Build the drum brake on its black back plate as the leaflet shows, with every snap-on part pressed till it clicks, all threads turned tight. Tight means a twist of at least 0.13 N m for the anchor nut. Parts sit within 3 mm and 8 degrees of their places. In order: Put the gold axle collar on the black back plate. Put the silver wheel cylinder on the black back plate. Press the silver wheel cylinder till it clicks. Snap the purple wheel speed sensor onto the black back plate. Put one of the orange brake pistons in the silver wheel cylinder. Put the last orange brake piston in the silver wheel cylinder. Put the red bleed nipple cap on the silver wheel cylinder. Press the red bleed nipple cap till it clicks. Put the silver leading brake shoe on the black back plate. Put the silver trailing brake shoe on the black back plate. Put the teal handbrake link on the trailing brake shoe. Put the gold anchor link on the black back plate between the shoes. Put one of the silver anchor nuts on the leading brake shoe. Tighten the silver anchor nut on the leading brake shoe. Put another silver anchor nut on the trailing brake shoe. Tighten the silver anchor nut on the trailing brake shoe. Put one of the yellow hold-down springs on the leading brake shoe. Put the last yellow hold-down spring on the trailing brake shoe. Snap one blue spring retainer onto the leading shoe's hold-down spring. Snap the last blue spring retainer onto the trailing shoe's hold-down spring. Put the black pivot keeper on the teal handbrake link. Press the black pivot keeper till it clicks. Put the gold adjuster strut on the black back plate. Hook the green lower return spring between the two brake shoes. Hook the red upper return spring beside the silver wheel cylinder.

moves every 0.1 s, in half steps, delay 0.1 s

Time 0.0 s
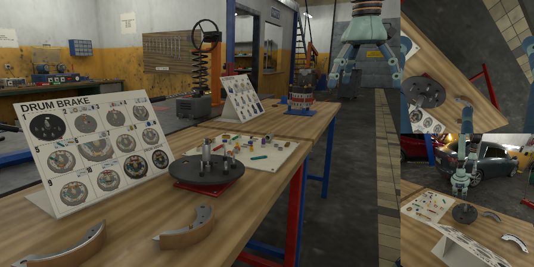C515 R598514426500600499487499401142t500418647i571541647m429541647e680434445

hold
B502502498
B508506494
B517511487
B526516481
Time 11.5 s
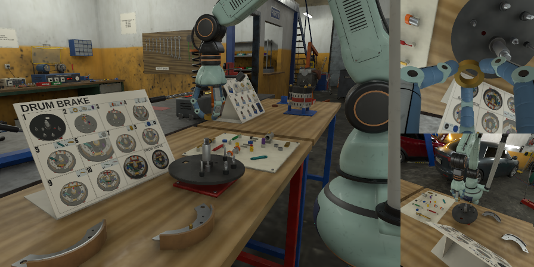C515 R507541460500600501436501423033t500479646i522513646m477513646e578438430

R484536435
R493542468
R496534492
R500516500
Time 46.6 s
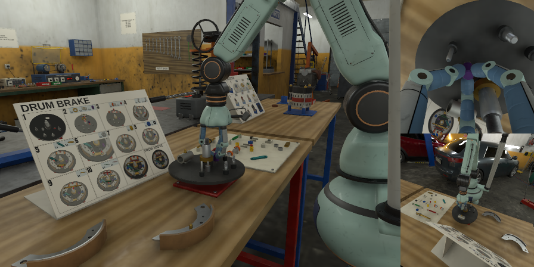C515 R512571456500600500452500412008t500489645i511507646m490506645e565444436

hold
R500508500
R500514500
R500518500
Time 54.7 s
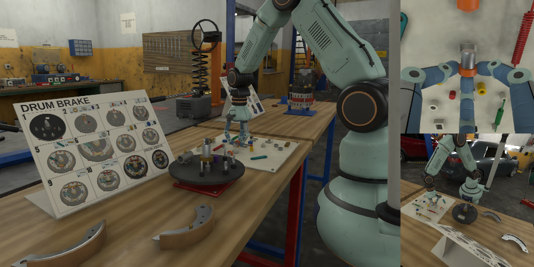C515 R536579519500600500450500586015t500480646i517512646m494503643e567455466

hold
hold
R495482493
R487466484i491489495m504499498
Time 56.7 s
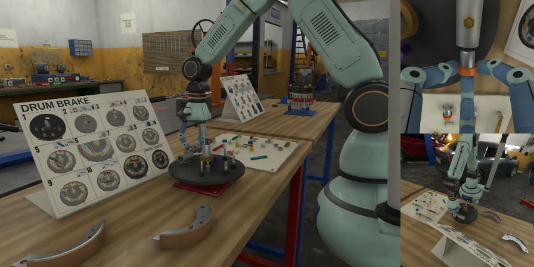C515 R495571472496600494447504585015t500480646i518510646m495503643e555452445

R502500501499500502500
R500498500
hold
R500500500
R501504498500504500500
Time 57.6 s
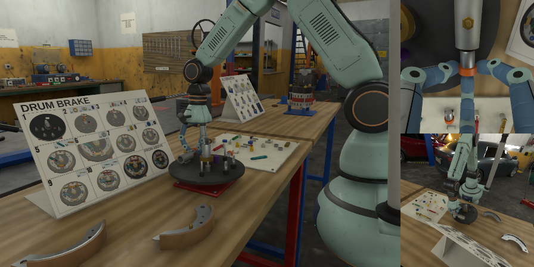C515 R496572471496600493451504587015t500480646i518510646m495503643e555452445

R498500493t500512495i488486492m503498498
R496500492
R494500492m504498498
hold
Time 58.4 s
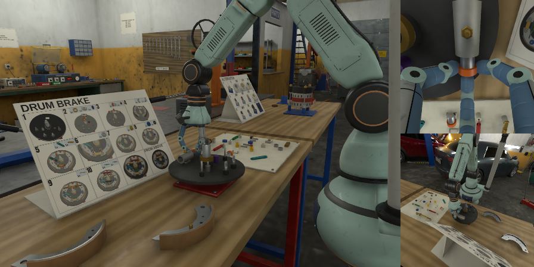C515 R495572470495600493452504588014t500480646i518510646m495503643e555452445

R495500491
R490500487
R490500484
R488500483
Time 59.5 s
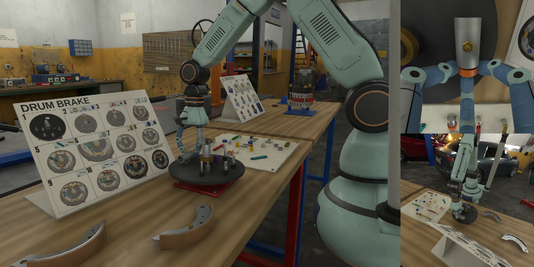C515 R493572467496600493452504588016t500480646i518512646m494504644e554452444

R493498489503500497500t500495500i504502500m496503500
R487498481507500495500t500493500i507502500m485508502
R484498479509500495500t500493500i507502500m484509502
R485498480508498496500t500499500i503501500m485508501
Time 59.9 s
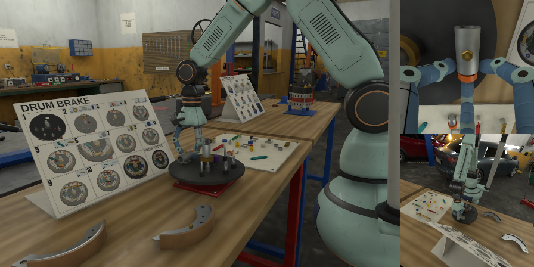C515 R491572464498600498452501588035t500472646i524514646m481511646e552452441

R492498485505498497500i499499500m490506500
R496500492501500498500m494504500
R498500496m501500501
R498500496m505497501
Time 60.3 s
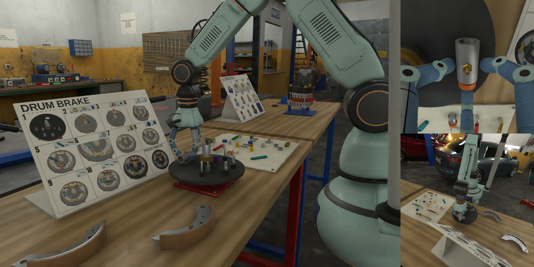C515 R490572462500600500452500588041t500474646i523513646m471517646e552453440

R498500496m506497500
R498500496m506497500
R497500495m507496499
R497502495m508495499
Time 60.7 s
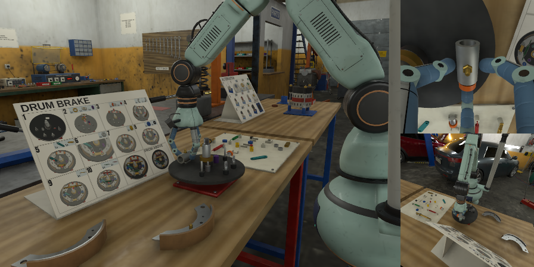C515 R490571461500600500452500588041t500474646i523513646m471517648e552453440

R497502495m510494498
R495502493m511493497
R495500493m513493496
R495500493m515492495
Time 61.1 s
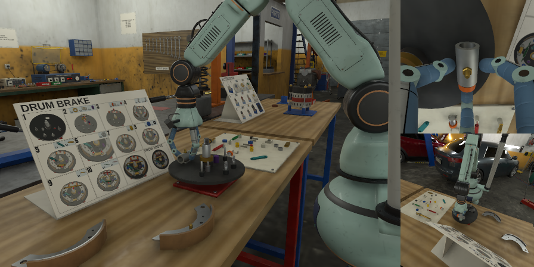C515 R489571461500600500452500587042t500474646i523513646m470517649e551453439

Rm516491495
R497502495m517491494
Rm518490494
Rm519489493
R498502496t500496500i503502500m516491493
R502502501i503502501
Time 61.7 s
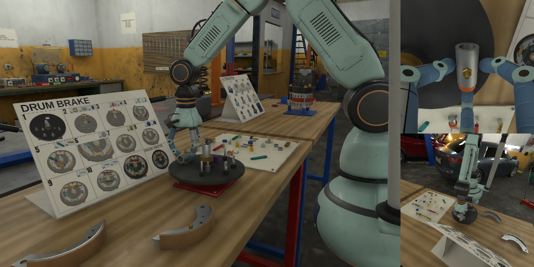C515 R489571460500600500452500587041t500474646i523513646m472516648e551453439

R503502505m516491493
R505500509
R505494509
R503476505m510494495
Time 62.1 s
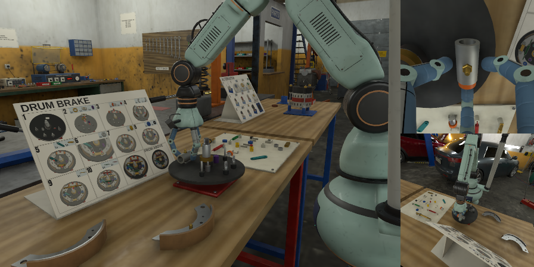C515 R490572462500600500452500587040t500470646i526515647m479512645e552452440

R505458504i499499499m503498499
R521454522t500504499i493496498m500500501
R541460547t500510497i486492495m503498500
R559478567t500515495i481489492m509494496
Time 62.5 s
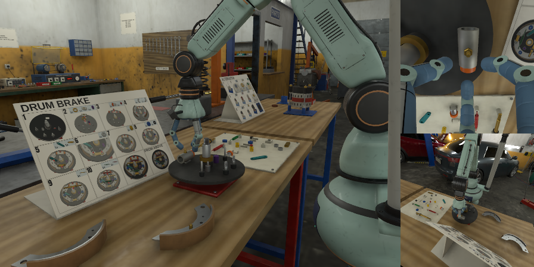C515 R494563466499600500452500587032t500472646i522513646m484509643e559448440

R570496579501498498500t500498501i504502501m491505503
R573508579t500493503
R574514580i513507505
R571520580
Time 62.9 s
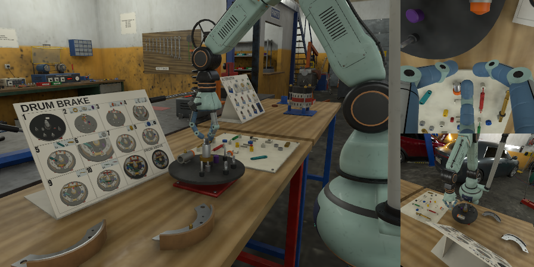C515 R509563483500600500451500587033t500474646i520512645m479512645e565447445

R571524580501498498500
R566534573
R558544564
R535546539
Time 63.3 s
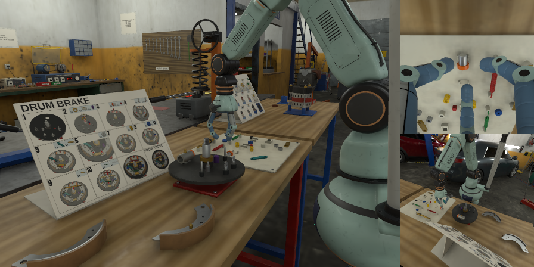C515 R524569500500600500450500587039t500472647i524514646m476514646e567449454

R516542516
R503524503
R500508500
hold
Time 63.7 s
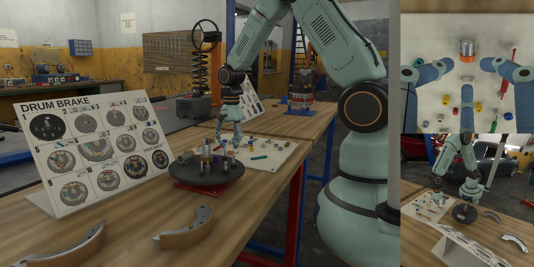C515 R527576504500600500450500587039t500472647i524514646m476514646e565452458

hold
R500510500
R500522500
R500528500500498500500
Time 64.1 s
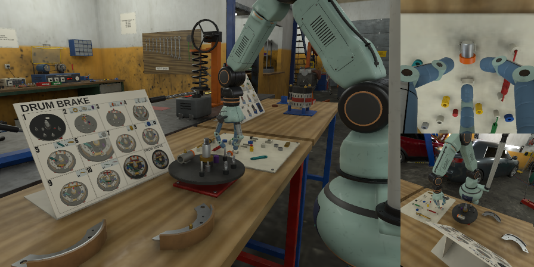C515 R527579504500600500450500587039t500472647i524514646m476514646e564453459

R500530500
R500524500
R500518500
hold
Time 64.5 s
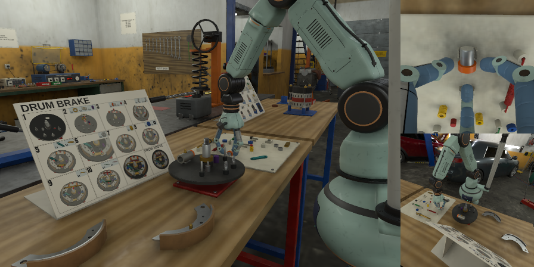C515 R527584504500600500449500586039t500472647i524514646m476514646e562455461

hold
Rt500505500i496498500m504498500
hold
Rt500505500i496498500
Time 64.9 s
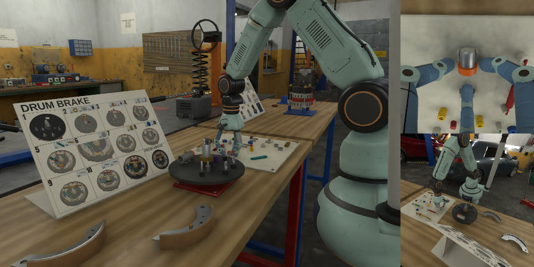C515 R527585504500600500449500586034t500475647i522512647m478513646e562455461

Rt500505500i496498500m504498500
Rt500505500i496498500
Rt500502500i498499500m504498500
Rt500499500i501500500
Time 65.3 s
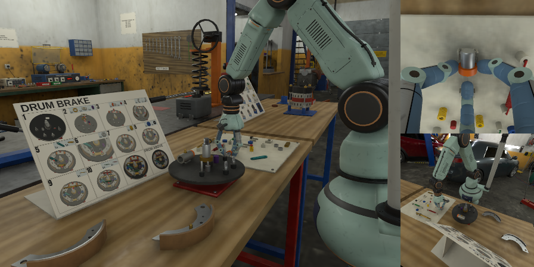C515 R527584504500600500449500586027t500479647i519512647m482511646e562455461

Rm504498500
Rm504498500
hold
Rm504498501
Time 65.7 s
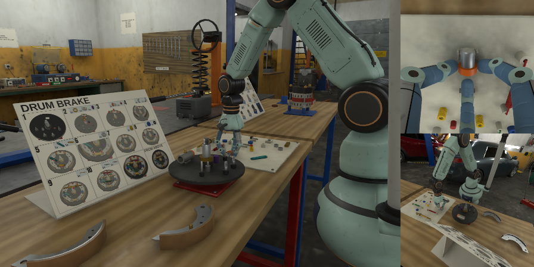C515 R527585504500600500449500586025t500478647i520512647m486508646e562455461

Rm504498501
Rm504497500
Rt500504499i496497499m503498498
Rt500509497i489494496m508495495
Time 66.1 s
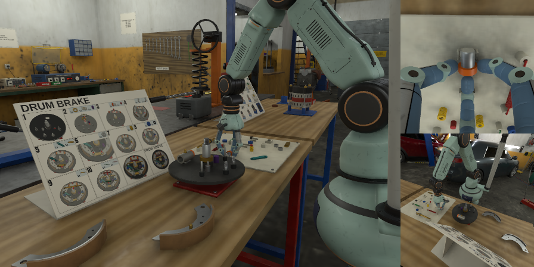C515 R527585504500600500449500586022t500478647i520512647m490506647e562455461

Rt500513494i484490492m513492491
Rt500514494i484489491m513492491
R500492500m510494493
R500482500t500508497i491491495m504498498
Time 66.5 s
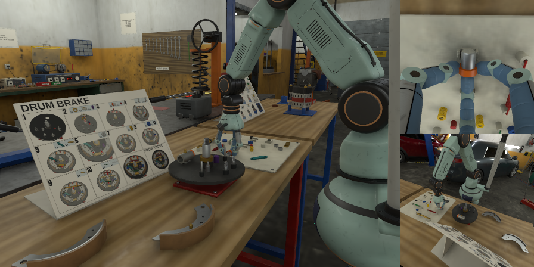C515 R527584504500600500449500586014t500481646i517512646m495503643e562455461

R500474500
R500472500i491490495
R500480500t500509496
hold
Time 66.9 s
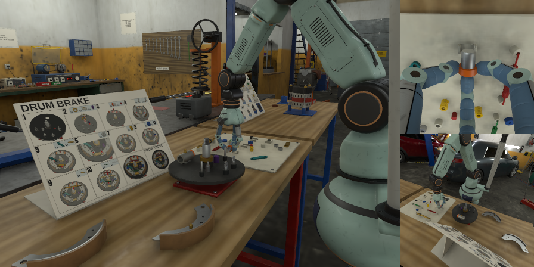C515 R527579504500600500449500586015t500480646i517512646m494503644e564452459

hold
hold
R497480497500496500500
R494460492500488500500i491489494
R489454485500478500500
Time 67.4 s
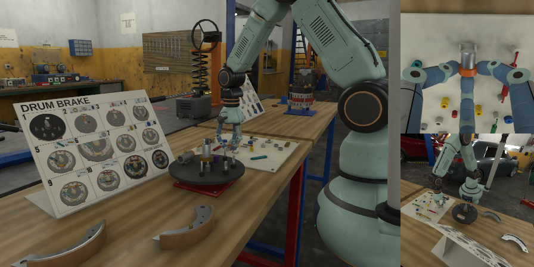C515 R527576503500600500447500585015t500480646i517512646m494503644e566451456

R482460477500468500500
R476468472500458500500
R473472467501448498500
R465474458500434497500
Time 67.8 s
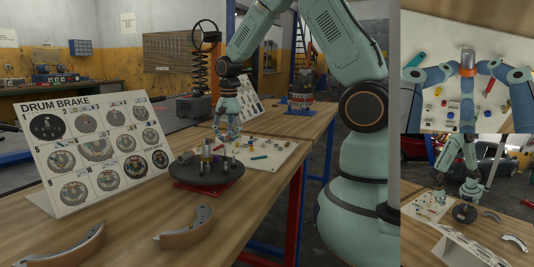C515 R523567498500600501426499567015t500480646i517511646m494503644e567447450

R460474451500424497500t500510495i490487493m506497496
R457478449500420497500t500512494i488486492m507496495
R455482447498418499500t500513494i487486491m509496495
R457486446498418499500m508496496
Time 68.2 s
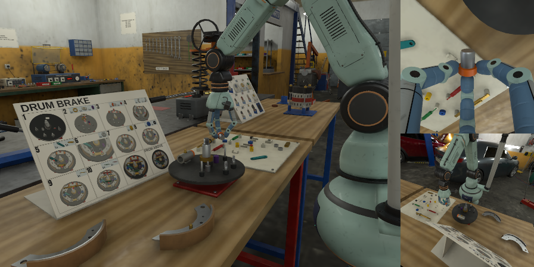C515 R514562487501600502401501516015t500480646i518510646m495503643e566446444

R455486444500416497500
R457486446500418497500i486486491m507496496
R458488447500418497500
R455488447500416497500
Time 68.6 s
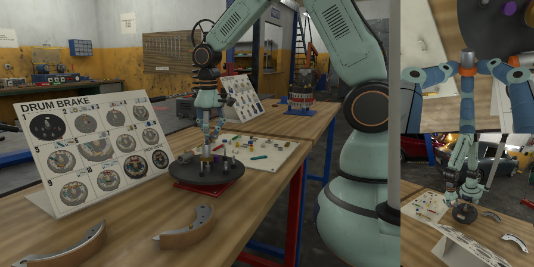C515 R504559475502600503412503453014t500480646i518510646m495503643e564445440

R455488447498418496500
R457486446498418496500
R457488446498418496500
R457490446498418496500
